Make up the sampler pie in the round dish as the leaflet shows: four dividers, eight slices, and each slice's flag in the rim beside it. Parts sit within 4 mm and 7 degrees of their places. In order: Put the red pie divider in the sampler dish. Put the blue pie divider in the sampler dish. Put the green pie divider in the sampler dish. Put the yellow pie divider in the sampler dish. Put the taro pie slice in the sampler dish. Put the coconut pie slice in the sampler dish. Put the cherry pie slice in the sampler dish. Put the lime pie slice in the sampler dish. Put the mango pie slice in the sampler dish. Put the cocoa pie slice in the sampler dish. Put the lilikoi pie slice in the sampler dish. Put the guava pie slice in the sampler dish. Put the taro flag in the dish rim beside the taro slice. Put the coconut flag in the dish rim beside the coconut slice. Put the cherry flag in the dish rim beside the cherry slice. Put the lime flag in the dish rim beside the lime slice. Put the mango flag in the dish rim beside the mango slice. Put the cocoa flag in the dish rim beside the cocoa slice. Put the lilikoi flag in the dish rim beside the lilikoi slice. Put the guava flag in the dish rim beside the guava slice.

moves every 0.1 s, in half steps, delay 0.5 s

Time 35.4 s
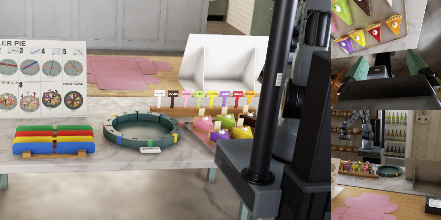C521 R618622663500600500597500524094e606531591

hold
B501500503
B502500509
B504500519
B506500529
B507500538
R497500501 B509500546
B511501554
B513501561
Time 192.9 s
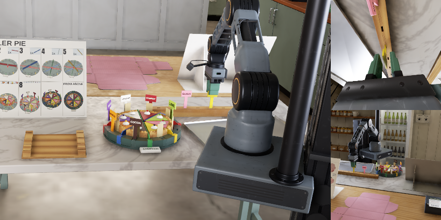C521 R556656717499600500479500598022e564561647

R500498500
R500486500
R500468500
R498436499
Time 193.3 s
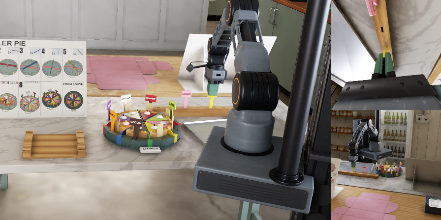C521 R556657717499600500479500598003e564561647

R496410495
R488412478500496500500
R477432456500494500500
R458460429500490500500
R445484406498488499500
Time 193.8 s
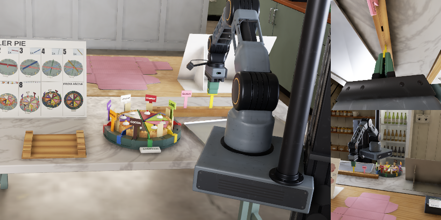C521 R556654717499600500479500598003e564560646

R438498391498486499500
R437500386499484502500
R437500386499484502500
R437500386497484501500
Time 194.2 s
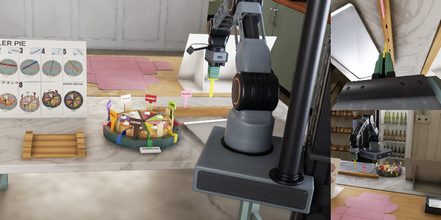C521 R554637713499600501476499597003e564550637

R434500386498484499500
R436500387500484500500
R437500386499484502500
R435504385497486501500
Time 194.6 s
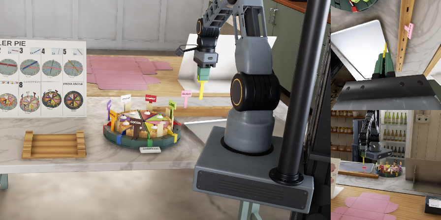C521 R541635691500600501466499594003e560539622

R436516387497486501500
R439532392499486502500
R449548411499488502500
R460556430499490502500
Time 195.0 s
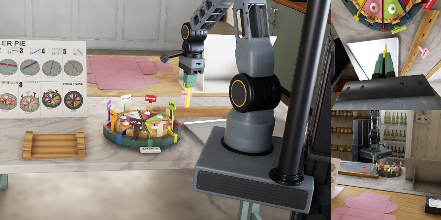C521 R528635666500600501456499590003e558533607

R474546459
R487526479499498502500
R494510494500498500500
R498504499
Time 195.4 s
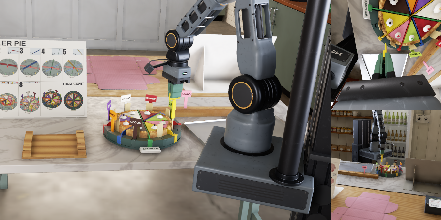C521 R516637645500600500447500585003e557531598

hold
hold
hold
hold
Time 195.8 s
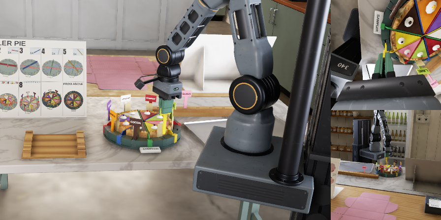C521 R509647632499600500443500582003e551532599

hold
R500502500
R500504500
R500510500
R500516500
R500522500
R500526500
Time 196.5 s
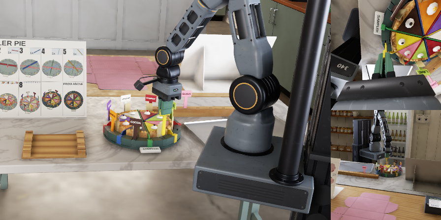C521 R509648632500600500442500582003e551533599

R500526500
R500524500
R500518500
R500512500500500500513
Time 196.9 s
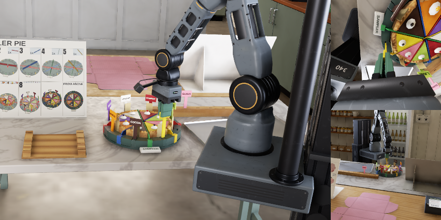C521 R509650632500600500442500581003e549533600

R500506500
hold
hold
hold
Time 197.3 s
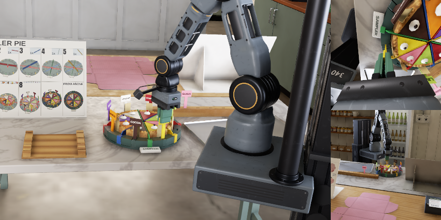C521 R509656632500600500442500582003e546535603

hold
R500496500
R500482500
R502468501
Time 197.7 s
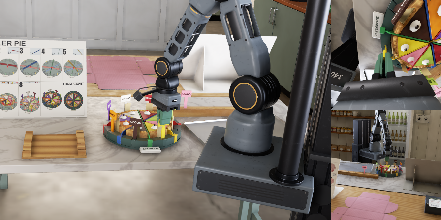C521 R509657632500600500442500582008e544536604

R504462508
R506464521500502500506
R512478551500508500500
R522494582500512500500
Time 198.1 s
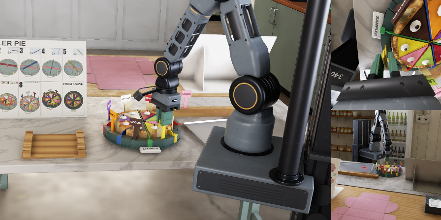C521 R509657632500600500442500582016e545536604

R531502609500516500500
R533500623501518498500
R533500630501520498500
R535500631501520498500
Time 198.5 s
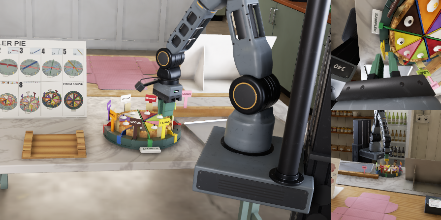C521 R510649634500600500442500582016e550533601

R537502633500520500500
R536502630500518500500
R535500629501518498500
R535500629503520499500
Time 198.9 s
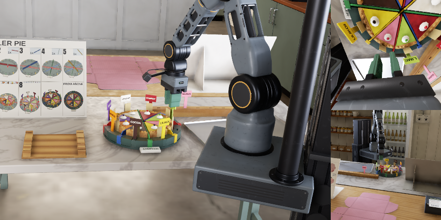C521 R516648658500600500453500588022e550536611

R532502615503518499500
R527502597500514500500
R516502566500510500500
R507502533
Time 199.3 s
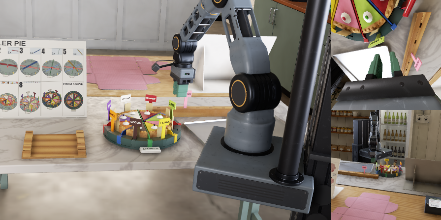C521 R523648686500600499466501594022e550544626

R502500511503502499500
hold
hold
hold
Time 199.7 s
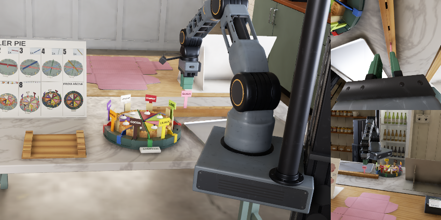C521 R530648709500600499478501597022e552555640

hold
R500510500
R500520500
R500530500
R500532500500500500492
R500528500
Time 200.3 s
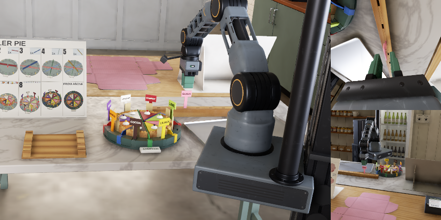C521 R530648712500600500479500598022e552558642

R500522500500500500478
R500512500
hold
hold
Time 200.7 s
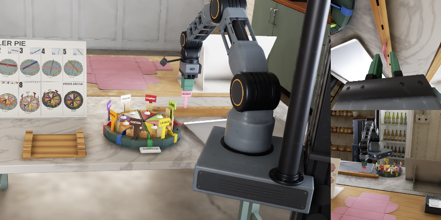C521 R530652712500600500479500598022e552559643

R500498500
R500484500
R498464499
R498442499
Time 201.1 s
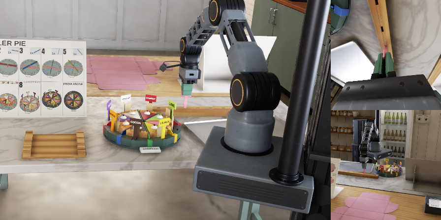C521 R530657712500600500479500598005e552561645

R498432492500496500500
R496448471500482500500
R493476442500466500500
R486492409498448499500
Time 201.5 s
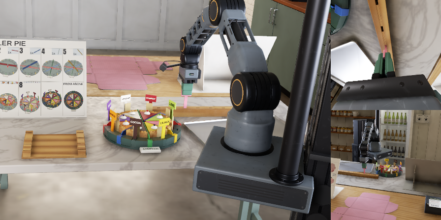C521 R530656712500600500479500598003e552561644

R483496385498434499500
R480498371500426500500
R480500367499424502500
R480500367497424501500
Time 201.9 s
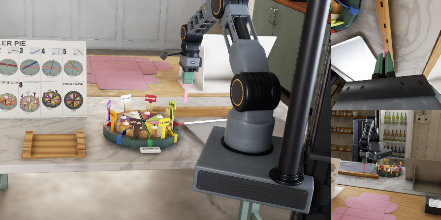C521 R530644709500600500474500596003e553554639

R480502374498426499500
R484510394498438499500
R489518416500452500500
R492522447499470502500
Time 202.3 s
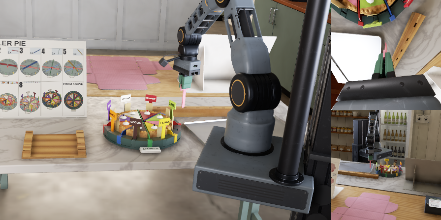C521 R526643686500600501434499575003e553542624

R496520473497484501500
R498512492
R498504499500498500500
R500500500
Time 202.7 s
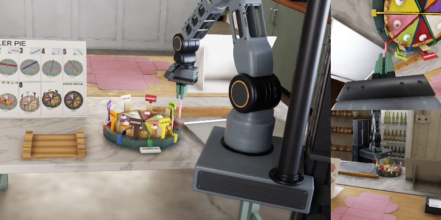C521 R523643662500600501407500536003e554535609

hold
hold
hold
hold
